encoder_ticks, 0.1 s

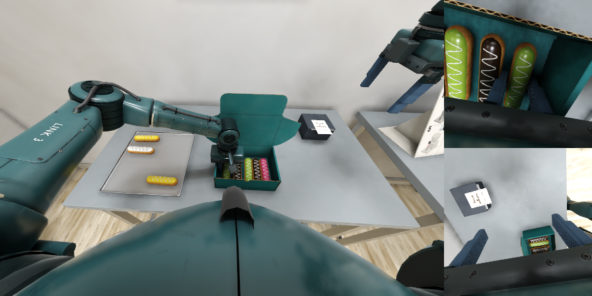R joints 125 57 -111 85 107 -100 -65, 479 -371 324, 1 0 -100, -100 0 -1, 110. L joints 85 13 -112 90 85 -67 80, 423 9 15, 0 0 -100, -1 100 0, 35. Torso joints 450. Base. Head 4 50. Camera 106 5 524, 64 4 -77, 7 -100 0
3466,2701,784,3014,3264,910,1314,110,3014,2191,778,3075,3012,1283,2962,35,450,0,0,2048,2093,2618

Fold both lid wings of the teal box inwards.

3466,2702,784,3014,3264,910,1314,110,3021,2194,783,3082,3017,1277,2964,35,450,0,0,2048,2093,2617
